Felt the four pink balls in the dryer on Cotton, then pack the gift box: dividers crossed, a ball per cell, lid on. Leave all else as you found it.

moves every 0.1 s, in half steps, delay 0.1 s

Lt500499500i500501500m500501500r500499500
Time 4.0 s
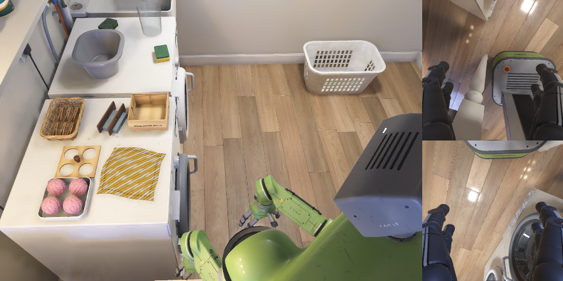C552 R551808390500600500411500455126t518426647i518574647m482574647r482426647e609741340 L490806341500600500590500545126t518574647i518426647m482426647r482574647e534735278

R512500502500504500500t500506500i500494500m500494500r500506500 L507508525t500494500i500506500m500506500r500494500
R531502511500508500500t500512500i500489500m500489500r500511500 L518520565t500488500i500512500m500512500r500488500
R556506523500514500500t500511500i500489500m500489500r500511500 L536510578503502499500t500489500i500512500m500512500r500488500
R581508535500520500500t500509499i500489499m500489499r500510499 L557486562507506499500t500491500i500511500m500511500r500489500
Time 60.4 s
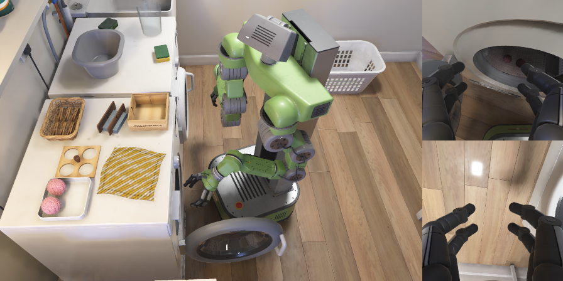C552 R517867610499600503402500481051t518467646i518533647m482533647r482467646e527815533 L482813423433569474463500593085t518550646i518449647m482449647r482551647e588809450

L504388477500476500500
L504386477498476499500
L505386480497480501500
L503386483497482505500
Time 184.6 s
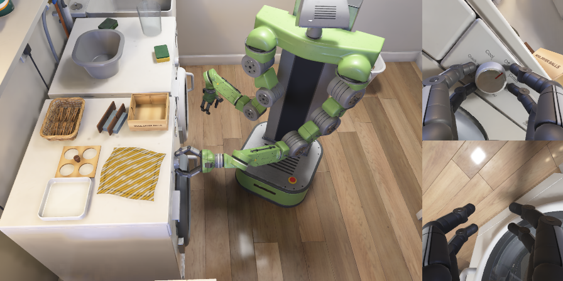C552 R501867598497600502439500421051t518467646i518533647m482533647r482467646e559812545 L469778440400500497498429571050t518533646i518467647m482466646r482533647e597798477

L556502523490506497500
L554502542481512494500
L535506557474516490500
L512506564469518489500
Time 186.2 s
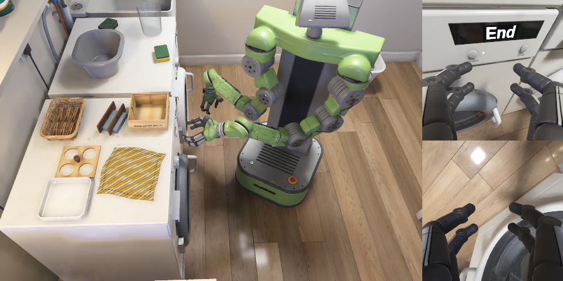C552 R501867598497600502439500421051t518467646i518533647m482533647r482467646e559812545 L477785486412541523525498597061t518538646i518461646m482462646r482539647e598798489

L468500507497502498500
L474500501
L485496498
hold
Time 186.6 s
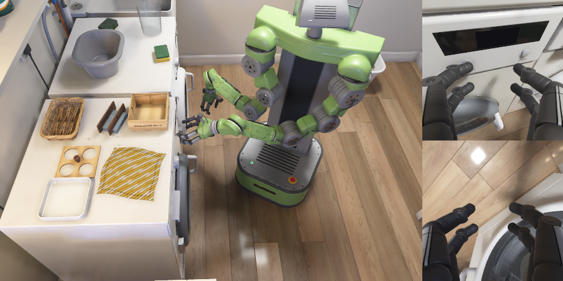C552 R501867597497600502439500421051t518467646i518533647m482533647r482467646e559812545 L471786486413543523525500597058t518538646i518464645m482462646r482539647e592794489

Li500496502
L495496504i500495502
L498496503i500498502m500501500r500499500
L511496504t500496500i500504501m500506500r500494500
L532500504t500493500i500510500m500511499r500489499
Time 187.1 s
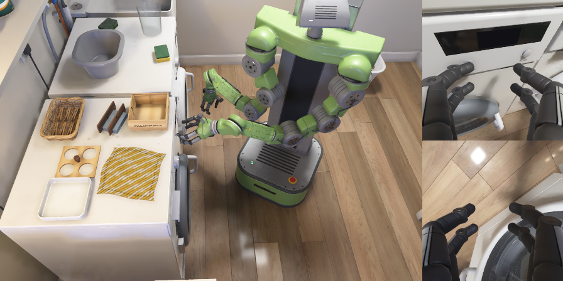C552 R501867598497600502439500421051t518467646i518533647m482533647r482467646e559812545 L472786487412542523525500597059t518538646i518464646m482462646r482538647e593794489

L561516502t500499500i500499500m500500501r500499500
L581536500m500497500r500503500
L579558499
L569578500
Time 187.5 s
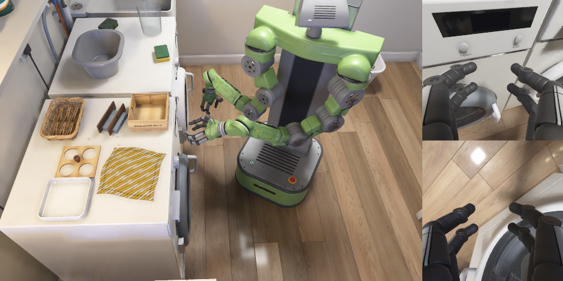C552 R501867598497600502439500421051t518467646i518533647m482533647r482467646e559812545 L482789487412542523526500597053t518536646i518466646m482466647r482534647e602800491

L562590501500500500500
L559594501500498500500
L552596506499492497500
L544598511500486496500
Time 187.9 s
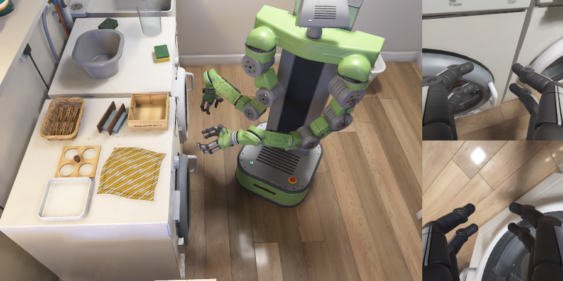C552 R501867598497600502439500421051t518467646i518533647m482533647r482467646e559812545 L495807487412542523525500597057t518537646i518464646m482464646r482536647e618809494

L536600518499482493500
L530602520499478490500
L522600522499476490500
L519594523499474490500
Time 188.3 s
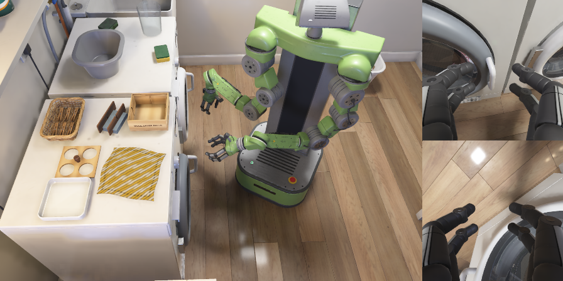C552 R501867598497600502439500421051t518467646i518533647m482533647r482467646e559812545 L503828490413547512513500599057t518537646i518463646m482464646r482537647e631814499

L514574520498478492500
L510550515499486495500
L505526507499492497500
hold
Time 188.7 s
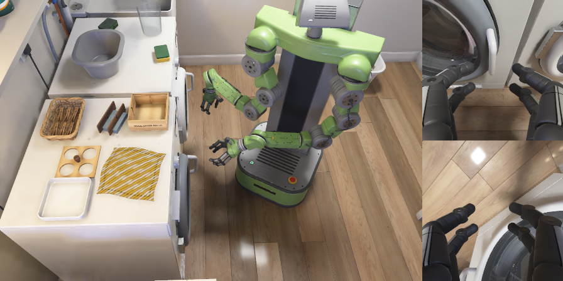C552 R501867598497600502439500421051t518467646i518533647m482533647r482467646e559812545 L506844494415552498498501600057t518537646i518463646m482464646r482537647e636816501

hold
L501498498
L498498499t500498500i500503500m500503500r500497500
L488504498501500503500t500495500i500505500m500505500r500495500
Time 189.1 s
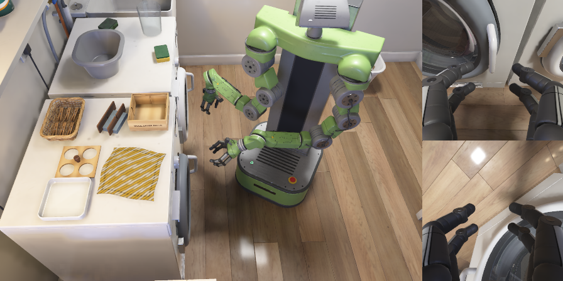C552 R501867598497600502439500421051t518467646i518533647m482533647r482467646e559812545 L506845494415553497497501600057t518537646i518463646m482464646r482537647e636816502

L473512499501500507500
L454522497501500514500t500495500i500505500m500505500r500495500
L439528498500502516500t500496500i500505500m500505500r500495500
L435528497499502513500t500496500m500505500r500495500
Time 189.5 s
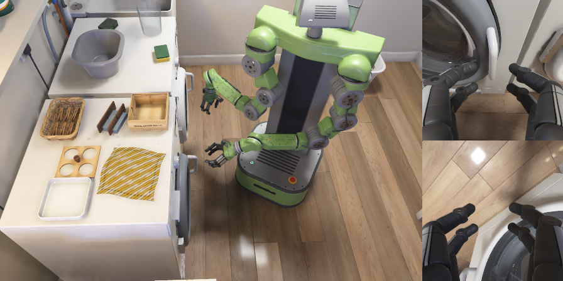C552 R501867598497600502439500421051t518467646i518533647m482533647r482467646e559812545 L498848493412547497497500600046t518531646i518469646m482469646r482531647e632816501

L436526498500500509500t500496500i500504500m500505500r500495500
L443524500t500496500i500504500m500505500r500495500
L448520498t500496500i500504500m500504500r500495500
L457516499t500496500i500504500m500504500r500495500
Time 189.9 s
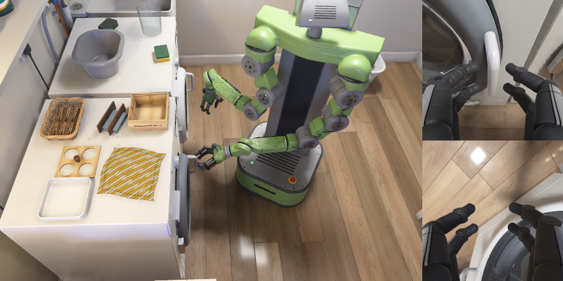C552 R501867598497600502439500421051t518467646i518533647m482533647r482467646e559812545 L485854493409542497497500600037t518526646i518474646m482475646r482525647e619815500

L466512499t500496500i500504500m500504500r500495500
L481508501t500496500i500504500m500504500r500495500
Lt500496500i500504500m500504500r500495500
Lt500496500i500503501m500504500r500495500
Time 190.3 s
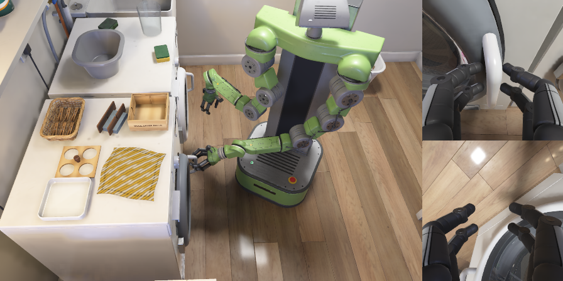C552 R501867598497600502439500421051t518467646i518533647m482533647r482467646e559812545 L479857493409542497497500600027t518521646i518478646m482479646r482520647e611813500

Lt500496500i500503501m500504500r500495500
Lt500496500i500504500m500504500r500495500
Lt500496500i500504500m500504500r500495500
Lt500496500i500505500m500504500r500495500
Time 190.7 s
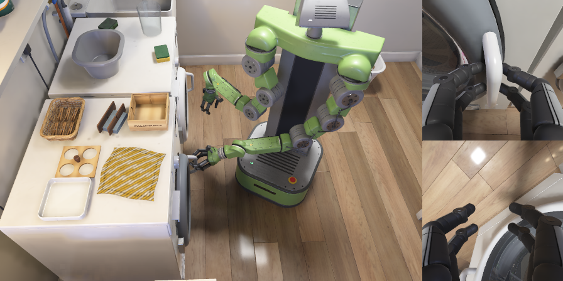C552 R501867598497600502439500421051t518467646i518533647m482533647r482467646e559812545 L479857493409542497497500600020t518516646i518481646m482484646r482515647e611813500

Lt500496500m500504500r500500499
Lt500496500i500504500m500504500r500501499
Lt500496500i500504500m500505500
Lt500496500i500504500m500499500
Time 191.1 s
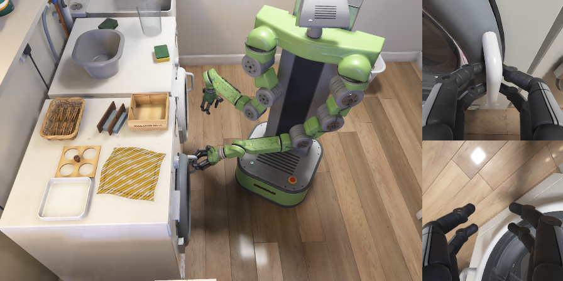C552 R501867598497600502439500421051t518467646i518533647m482533647r482467646e559812545 L479857493409542497497500600011t518511646i518484646m482487647r482515647e611813500

Lt500496500i500504500
Lt500496500i500504500
Lt500496500i500504500
hold
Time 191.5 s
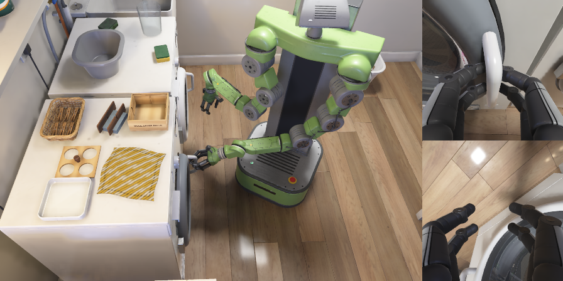C552 R501867598497600502439500421051t518467646i518533647m482533647r482467646e559812545 L479857493409542497497500600003t518506646i518488646m482486647r482515646e611813500

Lt500501500i500504501
hold
Li500504500
Li500505500
Lt500499500i500501500m500502500r500499500
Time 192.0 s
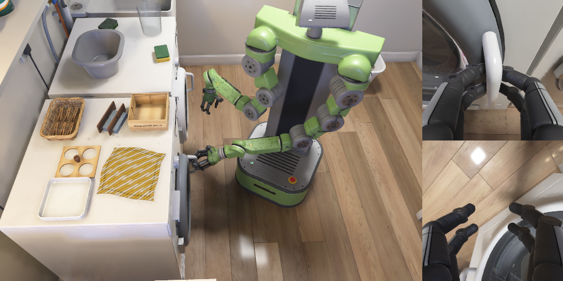C552 R501867598497600502439500421051t518467646i518533647m482533647r482467646e559812545 L479857493409542497497500600000t518507646i518492646m482486647r482515646e611813500

L504496500t500489495i500514493m500516493r500485494
L515496497500498500500t500480489i500526484m500529485r500472486
L528498495t500479487i500529481m500531482r500470483
L540498495499496497500t500478486i500530480m500532480r500468481
L565498491499494493500t500477485i500531479m500534478r500467479
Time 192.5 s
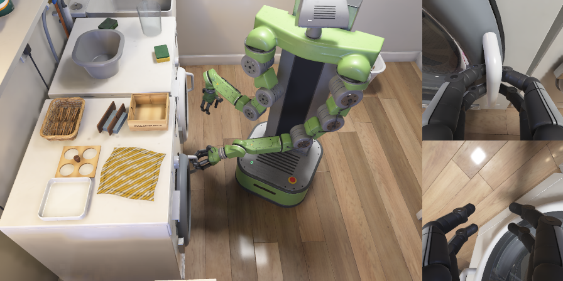C552 R500867598498600502439500421051t518467646i518533647m482533647r482467646e559812545 L480856493409542496496500600000t518505646i518495645m482488646r482513646e613814500

L589496486502490488500t500478486m500533479r500467480
L594496480503488483500t500477486i500529481r500470481
L601496472503486479500r500471482
L609496463505484475500i500528482m500535477r500473483
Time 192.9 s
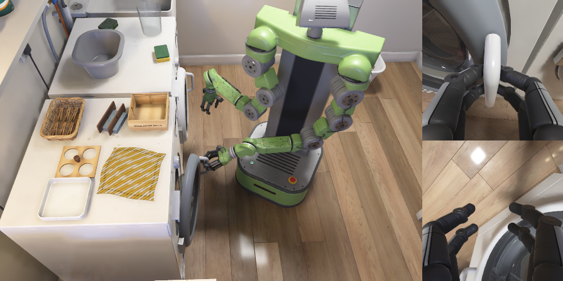C552 R501867598497600502439500421051t518467646i518533647m482533647r482467646e559812545 L496856490412547492491500600000t518506645i518497643m482488647r482508645e627816501

L609498454504480472500m500537475r500475484
L608500444505478471500t501476487m500541473r500478485e562496505
L603502437507478467500m500544471r500480487e551494508
L601504428510476467500i500525484m500546470r500481488e538492510
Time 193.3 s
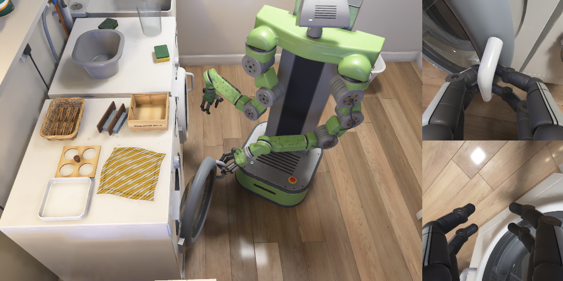C552 R501867598497600502439500421051t518467646i518533647m482533647r482467646e559813545 L518855483420558486483500599000t516509645i518498643m482478651r482504644e645816502

L596506424507472467500t502471485i500526483m500547471r500476483
L593510417507470467500t502469485i500524484m500546473r500477484
L591512409506468469500t503470486i500523484m500544476r500482488
L586514402506466469500t504469486i500526482m500545475r500482488
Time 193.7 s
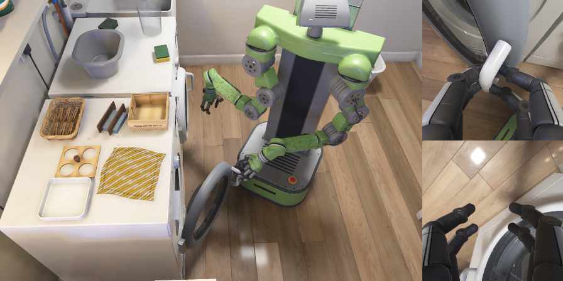C552 R501867598497600502439500421051t518467646i518533647m482533647r482467646e559812545 L541854469433573485476498597002t514515647i518497645m482477650r482502642e654813507

L580518396505464471500t505467485i500528480m500544475r500481488
L572520389503468474500t506466485i500531477r500483489
L567514398504482481500r500487493
L565498399500500488500m500534479
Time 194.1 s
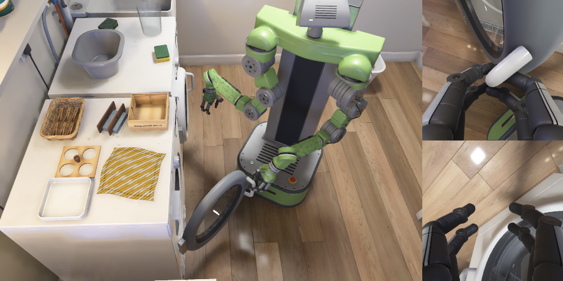C552 R501867597497600502439500421051t518467646i518533647m482533647r482467646e559813545 L556856452448583482465499594000t517505644i518496646m482488646r482497637e651813508

L559498396499514493500
L554498393500524496500
L550496388499526497500
L544496387498528499500
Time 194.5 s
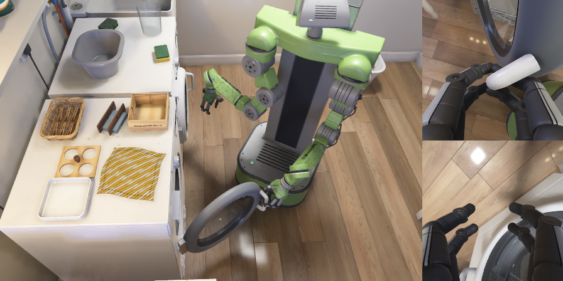C552 R501867598497600502439500421051t518467646i518533647m482533647r482467646e559812545 L569857432452587487474499596000t517504644i518495646m482488646r482497638e643812502

L538496386499528502500
L530496383499530502500
L523498382500530500500
L517496381500530500500
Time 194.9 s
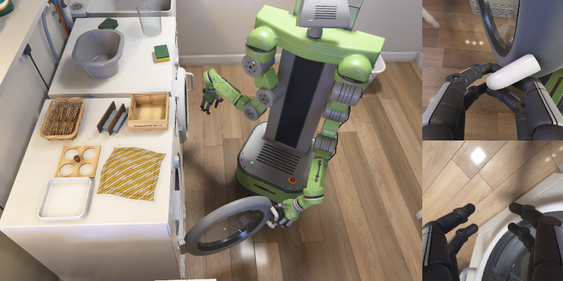C552 R501867598497600502439500421051t518467646i518533647m482533647r482467646e559812545 L577857409450586497494500600000t517504644i518495646m482488646r482497638e635810483

L512498382498528499500r500485492
L506496400498524499500
L503496426500518500500
L501496454499512502500
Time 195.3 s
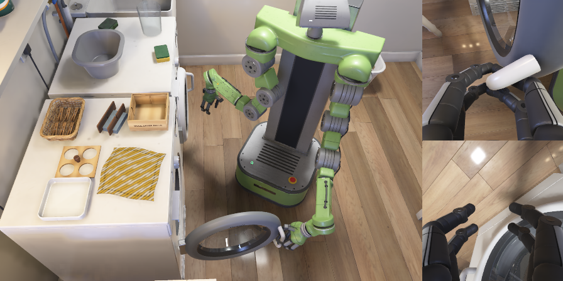C552 R501867597497600502439500421051t518467646i518533647m482533647r482467646e559812545 L581857386451587508515500599000t517504644i518495646m482488646r482497638e631800456

Li500532477m500534479
L499496497
Lr500484491
Lt501478487
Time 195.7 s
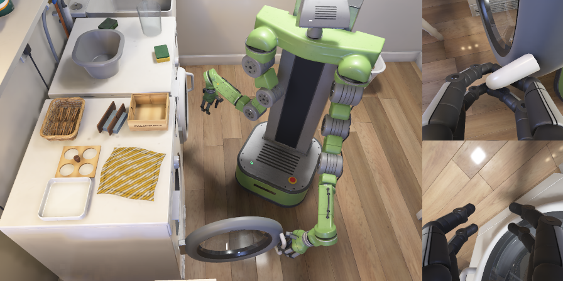C552 R501867598497600502439500421051t518467646i518533647m482533647r482467646e559812545 L581857380451586510520500598000t517504644i518495646m482489646r482498639e630796449

L500496500t501482490i500528481m500530482r500488493
L501496498t501498497i500509492m500513492r500504501
L502496497t501517501i500486499m500491499r500523507
L505496496t501522502i500478501m500483501r500529508
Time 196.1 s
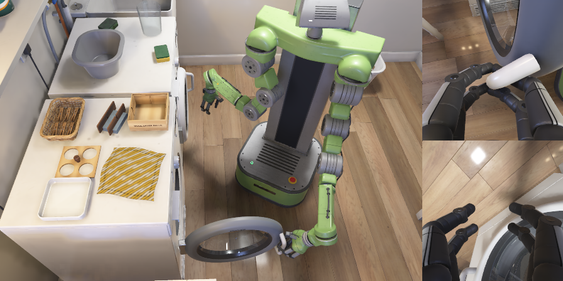C552 R501867598497600502439500421051t518467646i518533647m482533647r482467646e559812545 L581857380451586510520500598000t517506644i518494645m482490645r482501639e630796449

L505496496t501524502
L506498497t500517501i500486502r500520504
L518492492t500507500r500507500
L538482490t500499500m500498500r500502500e515500495
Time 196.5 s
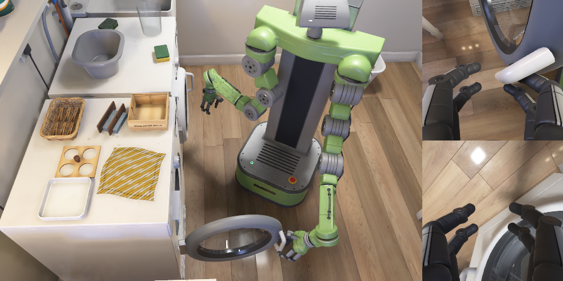C552 R501867598497600502439500421051t518467646i518533647m482533647r482467646e559812545 L582856379451586510520500598043t518532647i518473647m482474647r482529647e630795447

L554470487499500497500t500495500e520496493
L565462487498504496500r500499500e524492491
L555454485495510493500r500499500
L531454490493520484500
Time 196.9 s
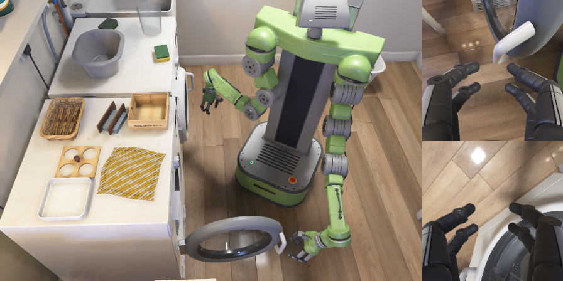C552 R501867598497600502439500421051t518467646i518533647m482533647r482467646e559813545 L594850376452587510522501598040t518528647i518472647m482472647r482529647e634794446

L505454491490526481500
L492456493490528478500
L489460496488528477500
L488462498488528477500
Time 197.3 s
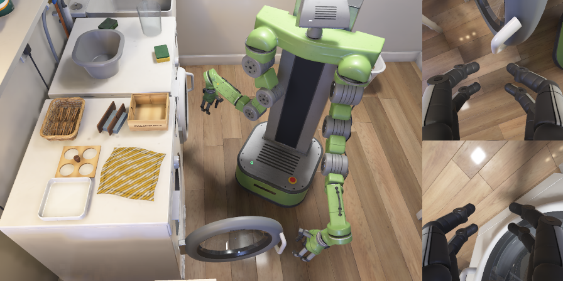C552 R501867598497600502439500421051t518467646i518533647m482533647r482467646e559813545 L595841374467594511539504592040t518528647i518472647m482472647r482528647e632789443

L489466499487528479500
L490466497487528479500
L490470497488528477500
L490470497490528478500
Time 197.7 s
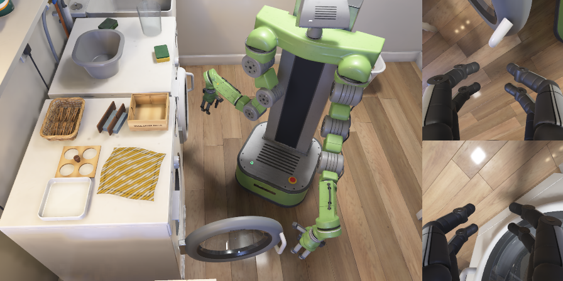C552 R501867598497600502439500421051t518467646i518533647m482533647r482467646e559813545 L594834373484598506557504582040t518528647i518472647m482472647r482528647e626785442

L491472500489526480500
L493476501489522482500
L496484500494516487500
L498490499
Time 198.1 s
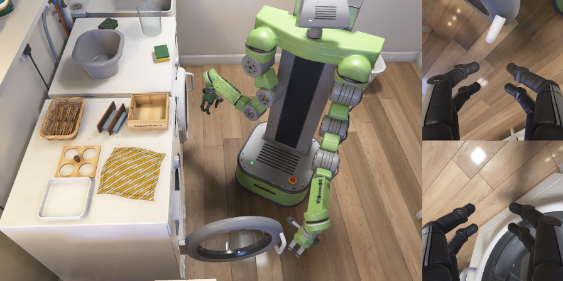C552 R501867598497600502439500421051t518467646i518533647m482533647r482467646e559813545 L592829372499600500572500569040t518528647i518472647m482472647r482528647e620783442

hold
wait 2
R500498500
R500494500e500492500 L502492501e500500500
R502486501e500484500 L502484501e500492500
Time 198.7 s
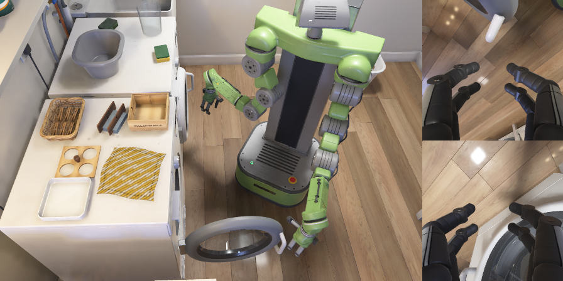C552 R501867598497600502439500421051t518467646i518533647m482533647r482467646e559813545 L592829372500600500572500569040t518528647i518472647m482472647r482528647e619782442

R502478501e500478500 L500476500e500482500
R499470502e500472500 L499472502e499472502
R499466502e500468500 L501466503e499466502
R499460502e500464500 L501458503e500462500
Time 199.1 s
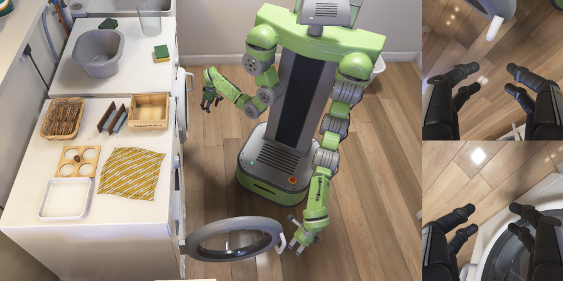C552 R501862597497600502439500421051t518467646i518533647m482533647r482467646e559806545 L592823372500600500572500569040t518528647i518472647m482472647r482528647e619777442

R502452501e500462500 L502452501e498458499
R502454501e500460500 L500452500e498458499
R500460500e500460500 L502460501e500460500
R500460500e500460500 L502460501e500460500
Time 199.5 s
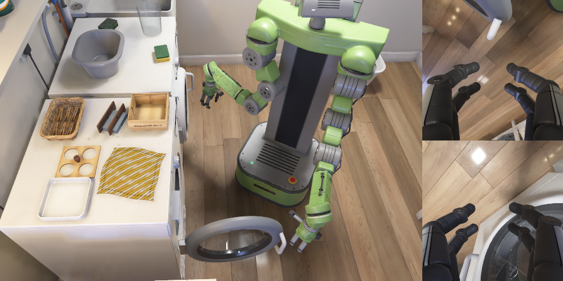C552 R501853598497600502439500421051t518467646i518533647m482533647r482467646e559800545 L592815372500600500572500569040t518528647i518472647m482472647r482528647e619771442

R500458500e500460500 L502458501e500460500
R502462501e500462500 L502460501e500462500
R502462501e500462500 L501460503e499462502
R502462501e500460500 L501460503e499462502
